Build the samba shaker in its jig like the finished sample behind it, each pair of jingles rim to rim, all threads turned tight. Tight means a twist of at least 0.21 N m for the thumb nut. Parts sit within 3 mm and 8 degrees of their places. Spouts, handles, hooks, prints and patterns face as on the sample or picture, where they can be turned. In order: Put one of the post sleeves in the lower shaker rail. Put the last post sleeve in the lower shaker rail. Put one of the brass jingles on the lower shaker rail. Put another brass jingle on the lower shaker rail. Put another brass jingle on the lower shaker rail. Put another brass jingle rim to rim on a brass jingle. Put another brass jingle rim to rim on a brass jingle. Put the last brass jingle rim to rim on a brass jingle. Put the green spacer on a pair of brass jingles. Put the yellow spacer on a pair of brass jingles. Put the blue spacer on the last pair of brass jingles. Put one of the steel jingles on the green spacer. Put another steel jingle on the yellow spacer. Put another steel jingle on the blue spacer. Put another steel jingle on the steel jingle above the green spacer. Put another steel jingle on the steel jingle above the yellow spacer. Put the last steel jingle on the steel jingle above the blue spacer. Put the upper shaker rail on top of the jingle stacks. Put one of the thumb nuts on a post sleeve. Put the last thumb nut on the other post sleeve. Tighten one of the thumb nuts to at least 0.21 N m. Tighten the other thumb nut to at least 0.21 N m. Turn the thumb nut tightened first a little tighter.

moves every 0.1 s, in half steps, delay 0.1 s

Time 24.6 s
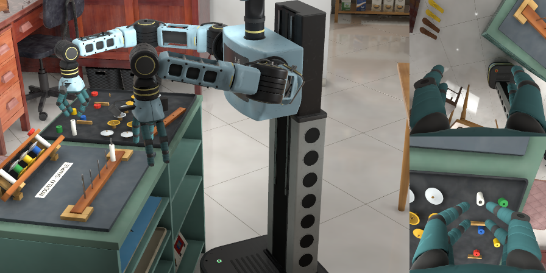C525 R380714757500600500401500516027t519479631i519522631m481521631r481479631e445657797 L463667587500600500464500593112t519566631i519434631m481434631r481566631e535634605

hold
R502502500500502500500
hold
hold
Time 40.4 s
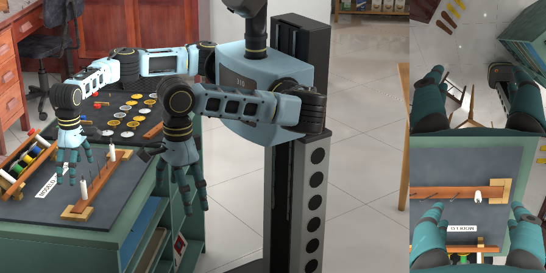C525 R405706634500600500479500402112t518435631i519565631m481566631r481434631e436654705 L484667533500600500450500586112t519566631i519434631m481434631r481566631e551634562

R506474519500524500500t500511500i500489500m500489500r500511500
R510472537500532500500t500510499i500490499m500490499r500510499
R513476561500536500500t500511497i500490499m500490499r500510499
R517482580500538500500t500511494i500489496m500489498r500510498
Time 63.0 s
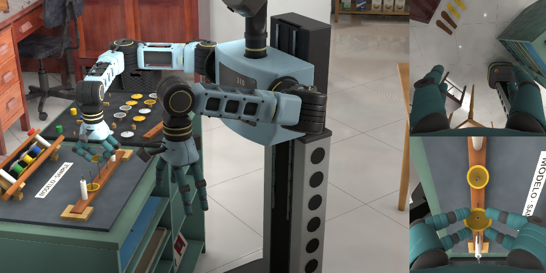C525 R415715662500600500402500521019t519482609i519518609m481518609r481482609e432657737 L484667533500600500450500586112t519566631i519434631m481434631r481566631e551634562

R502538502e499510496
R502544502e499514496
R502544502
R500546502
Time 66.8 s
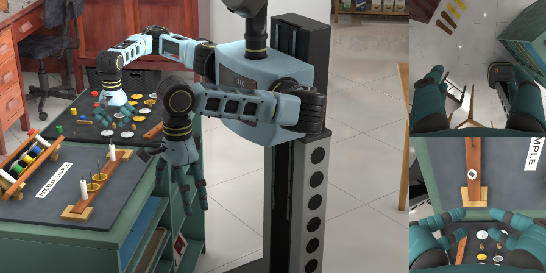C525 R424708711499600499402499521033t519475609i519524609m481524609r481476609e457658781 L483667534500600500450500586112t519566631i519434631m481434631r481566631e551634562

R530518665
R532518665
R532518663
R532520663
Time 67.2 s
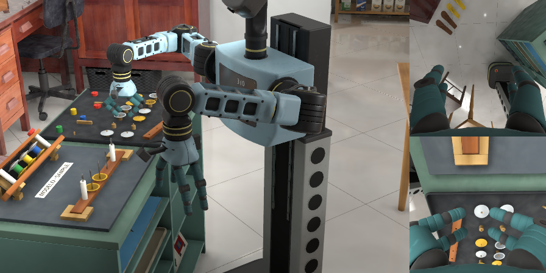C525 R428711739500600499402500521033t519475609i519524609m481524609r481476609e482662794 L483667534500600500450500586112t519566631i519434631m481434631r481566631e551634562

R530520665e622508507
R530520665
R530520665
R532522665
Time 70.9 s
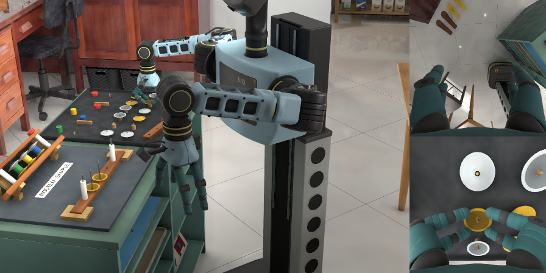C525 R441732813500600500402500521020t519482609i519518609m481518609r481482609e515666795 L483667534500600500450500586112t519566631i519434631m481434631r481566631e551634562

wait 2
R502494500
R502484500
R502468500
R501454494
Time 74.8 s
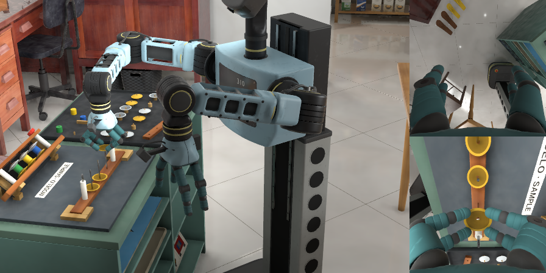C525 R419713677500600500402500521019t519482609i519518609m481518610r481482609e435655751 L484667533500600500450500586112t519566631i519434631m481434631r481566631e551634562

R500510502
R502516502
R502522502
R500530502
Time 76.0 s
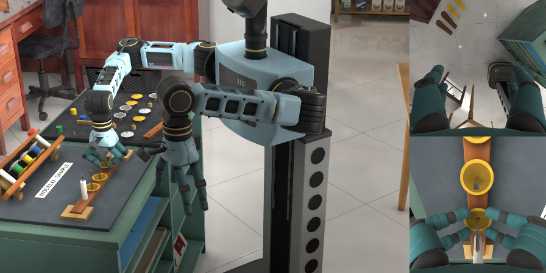C525 R419728677500600500402500521019t519482609i519518609m481518610r481482609e435660750 L483667534500600500450500586112t519566631i519434631m481434631r481566631e551634562

R500504502t500496500i500503499m500503499r500497499
Rt500494500i500506500m500506500r500494500
Rt500494500i500507500r500494500
hold
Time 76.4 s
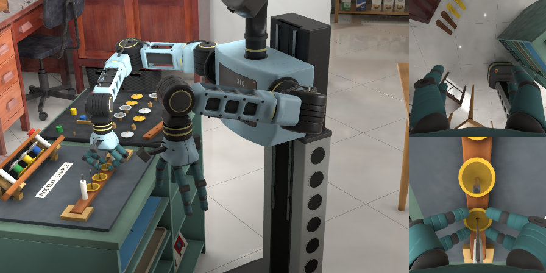C525 R419730677500600500402500521024t519479609i519520609m481520609r481480609e435661750 L484667534500600500450500586112t519566631i519434631m481434631r481566631e551634562

Ri500502500m500502500
hold
R502496502
R502486502
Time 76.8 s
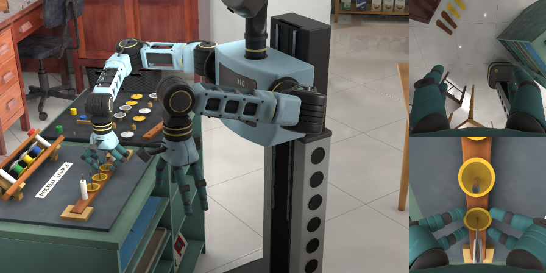C525 R418730677500600500402500521033t519476609i519525609m481524609r481476609e435661750 L484667534500600500450500586112t519566631i519434631m481434631r481566631e551634562

R502476502
R500478502
hold
hold
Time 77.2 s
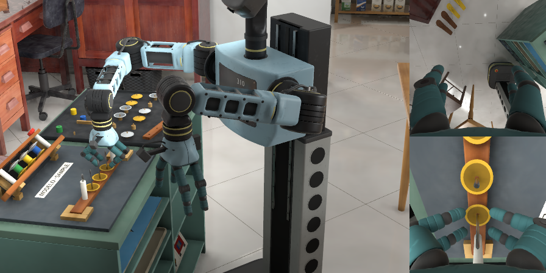C525 R419727677500600500402500521033t519476609i519524609m481524609r481476609e435660751 L484667534500600500450500586112t519566631i519434631m481434631r481566631e551634562

hold
R502490500
R502480502
R502462502
R502446502
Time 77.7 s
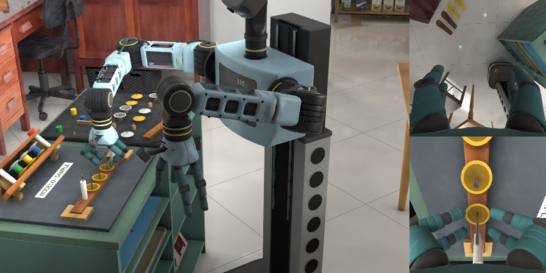C525 R418725677500600500402500521033t519476609i519524609m481524609r481476609e435659751 L483667534500600500450500586112t519566631i519434631m481434631r481566631e551634562

R501424504e503468504
R503414514 Le500496500
R508422549e520474545
R515442593
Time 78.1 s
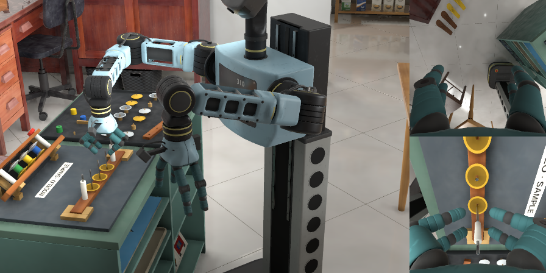C525 R419712678500600500402500521033t519476609i519524609m481524609r481476609e437653754 L483667533500600500450500586112t519566631i519434631m481434631r481566631e551634562

R521472630
R523492650
R524508656
R527520658
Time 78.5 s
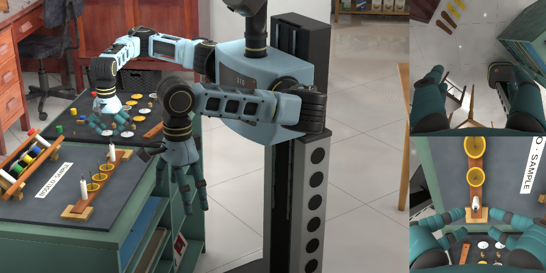C525 R422707699499600499402500521033t519476609i519524609m481524609r481476609e449656774 L484667534500600500450500586112t519566631i519434631m481434631r481566631e551634562

R527526658
R527530658
R527530658
R526530656e638518555
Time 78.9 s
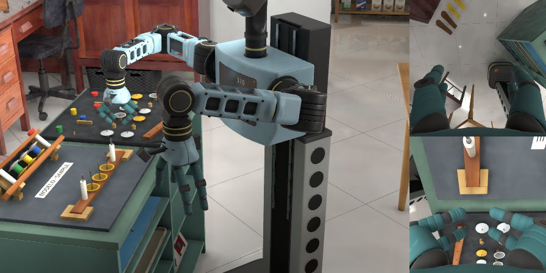C525 R425711722500600499402500521033t519476609i519524609m481524609r481476609e465659787 L483667534500600500450500586112t519566631i519434631m481434631r481566631e551634562

R526530656e637520541
R526532656
R526532654
R525532648
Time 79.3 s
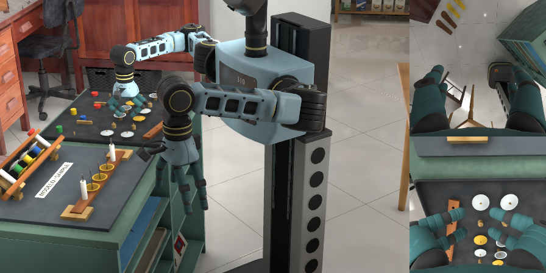C525 R429716747500600499402500521033t519476609i519524609m481524609r481476609e489662796 L483667534500600500450500586112t519566631i519434631m481434631r481566631e551633562

R524530634e584504501
R520530616
R517536590
R511538565
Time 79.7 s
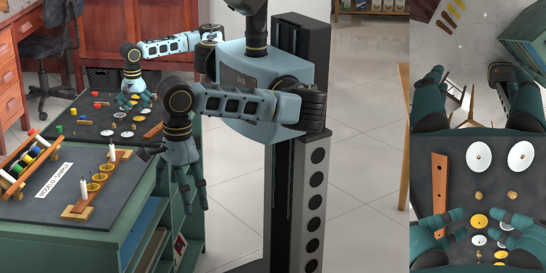C525 R433721770500600499402500521033t519476609i519524609m481524609r481476609e505663796 L484667534500600500450500586112t519566631i519434631m481434631r481566631e551634562

R508538539
R504530520
R504518507
hold
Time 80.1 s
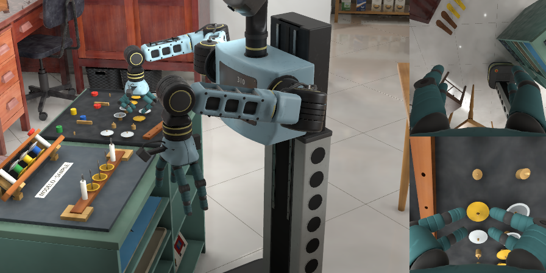C525 R434727779500600500402500521033t519476609i519524609m481524609r481476609e508662796 L483667534500600500450500586112t519566631i519434631m481434631r481566631e551634562

hold
R502500500
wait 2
R502510500
R502520500
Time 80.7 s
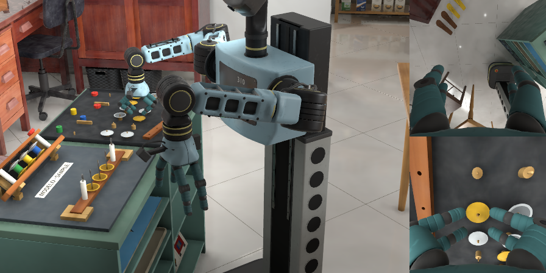C525 R434728779500600500402500521033t519476609i519524609m481524609r481476609e508662796 L483667534500600500450500586112t519566631i519434631m481434631r481566631e551634562

R502528500
R500526500
R500520502e498506500
R500512500e500508500
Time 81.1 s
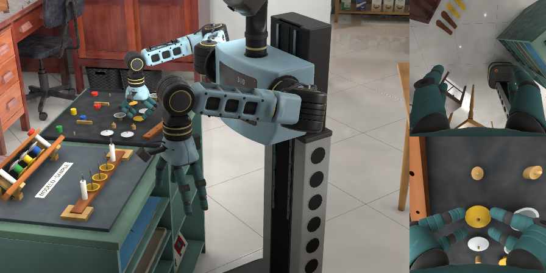C525 R434732779500600500402500521033t519476609i519524609m481524609r481476609e507662796 L483667534500600500450500586112t519566631i519434631m481434631r481566631e551634562

R502506500
hold
hold
Rt500505500i500495500m500495500r500505500
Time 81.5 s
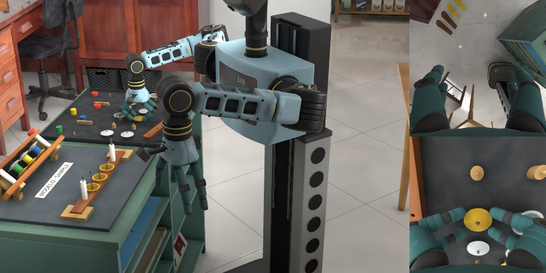C525 R434734779500600500402500521033t519476609i519524609m481524609r481476609e507663796 L483667534500600500450500586112t519566631i519434631m481434631r481566631e551634562

hold
Rt500505500i500495500m500495500r500505500
Rt500505500i500495500m500495500r500505500
Rt500503500i500497500m500497500r500503500
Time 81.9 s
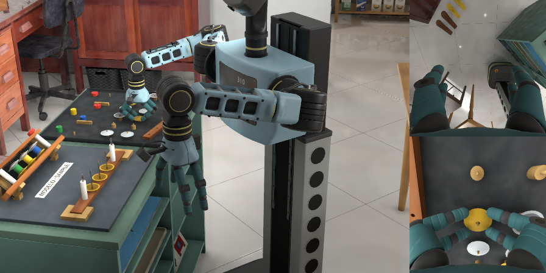C525 R434734779500600500402500521023t519481609i519520609m481520609r481480609e507663796 L483667534500600500450500586112t519566631i519434631m481434631r481566631e551634562

Rt500502499i500497499m500497499r500503499
Rt500501499m500496498r500503498
Ri500497498
hold
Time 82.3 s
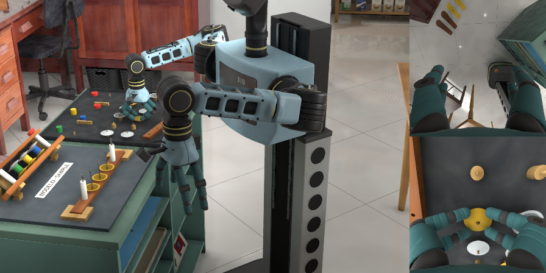C525 R434734779500600500402500521019t519482609i519518609m481519609r481482609e507663796 L483667534500600500450500586112t519566631i519434631m481434631r481566631e551634562

Ri500497499
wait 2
R502492500
R502482500
R502464498
R500450490
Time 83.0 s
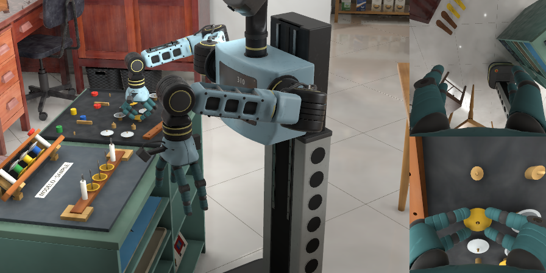C525 R434732779500600500402500521019t519482609i519518609m481518609r481481609e507663796 L483667534500600500450500586112t519566631i519434631m481434631r481566631e551634562

R495444466
R491446438
R484452403e452500504
R481458379e431504502
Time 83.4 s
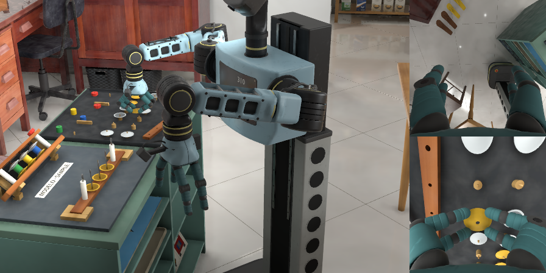C525 R433723772500600500402500521019t519482609i519518609m481518609r481481609e506662796 L484667534500600500450500586112t519566631i519434631m481434631r481566631e551634562

R479462357e408504499
R477462348e383496489
R475462340e367490479
R474464338
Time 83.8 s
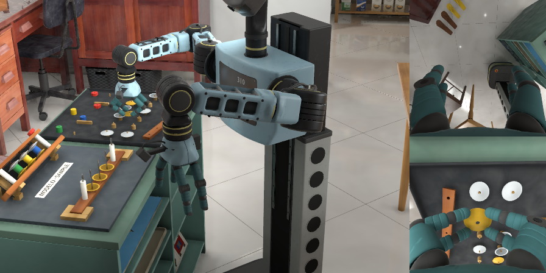C525 R428716745500600501402500521019t519482609i519518609m481518609r481481609e486662795 L483667534500600500450500586112t519566631i519434631m481434631r481566631e551634562

R476464335
R476464335
R476464335
R476466335e368470395
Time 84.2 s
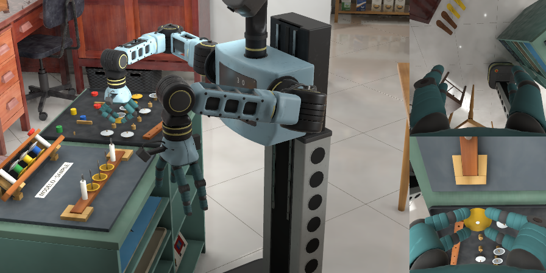C525 R424711721500600501402500521019t519482609i519518609m481518609r481481609e467659788 L483667534500600500450500586112t519566631i519434631m481434631r481566631e551634562

R476474333
R473482332
R473492332
R473498332
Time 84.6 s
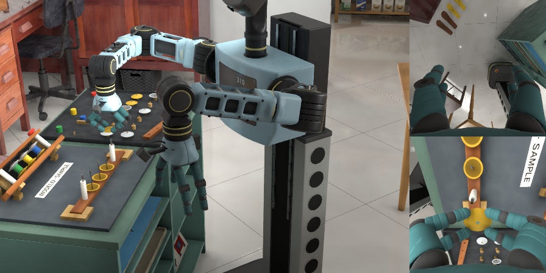C525 R420707693501600501402500521019t519482609i519518609m481518609r481481609e445654769 L483667534500600500450500586112t519566631i519434631m481434631r481566631e551634562

R474500334
R474500338e458488345
R477504352
R479510370
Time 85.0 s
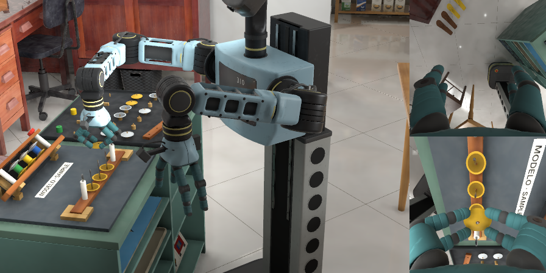C525 R415707665501600501402501521019t519482609i519518609m481518609r481481609e433652743 L483667533500600500450500586112t519566631i519434631m481434631r481566631e551634562

R483520397
R488530425
R491532457
R496530480
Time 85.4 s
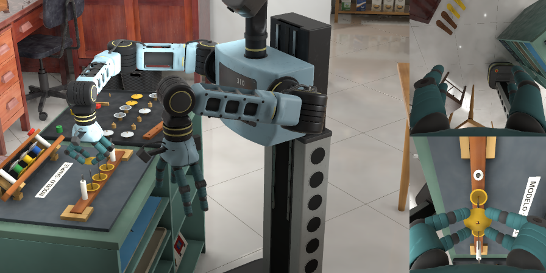C525 R413710648501600501402501521019t519482609i519518609m481518609r481481609e432653723 L484667533500600500450500586112t519566631i519434631m481434631r481566631e551634562

R497520495
hold
hold
hold
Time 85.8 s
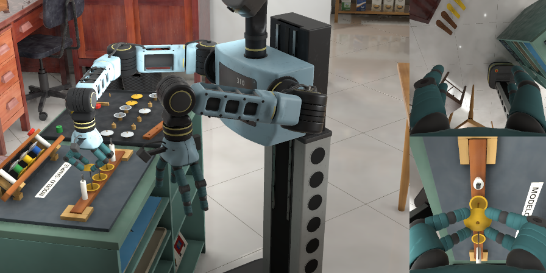C525 R412714646500600500402500521019t519482609i519518609m481518609r481481609e432655720 L484667533500600500450500586112t519566631i519434631m481434631r481566631e551634562

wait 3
R501500504
hold
hold
R501502504
R499508504
R501514504
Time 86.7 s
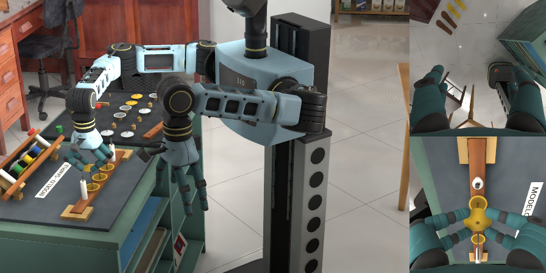C525 R412714646500600500402500521019t519482609i519518609m481518609r481481609e432655721 L484667533500600500450500586112t519566631i519434631m481434631r481566631e551634562

R500520502
R500522502
R500526502
R500532502
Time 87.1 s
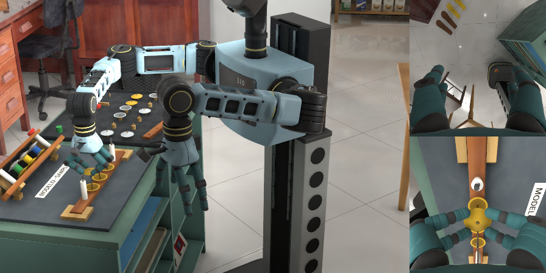C525 R412717647500600500402500521019t519482609i519518609m481518609r481481609e432656721 L484667533500600500450500586112t519566631i519434631m481434631r481566631e551634562

R500542502
R500548502
R501548504
R503538504
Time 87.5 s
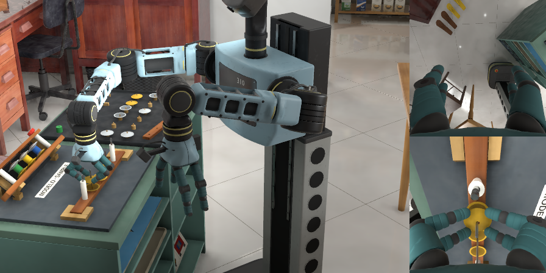C525 R412725647500600501402500521019t519482609i519518609m481518609r481481609e432659720 L484667533500600500450500586112t519566631i519434631m481434631r481566631e551634562

R502524502r500503499e501504494
Rt500499500i500500499m500499499r500501499
Rt500496501i500504500m500503500r500497500
Rt500494501i500506500m500506500r500495500
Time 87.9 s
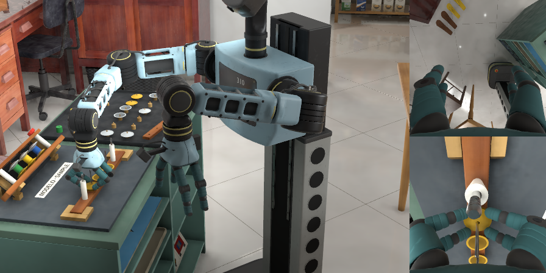C525 R412729646500600500402500521019t519482609i519518609m481518609r481481609e432661720 L484667533500600500450500586112t519566631i519434631m481434631r481566631e551634562

Rt500494500i500507500m500507500r500494500
Rt500496500i500504500m500505500
Rm500502500r500498500
hold
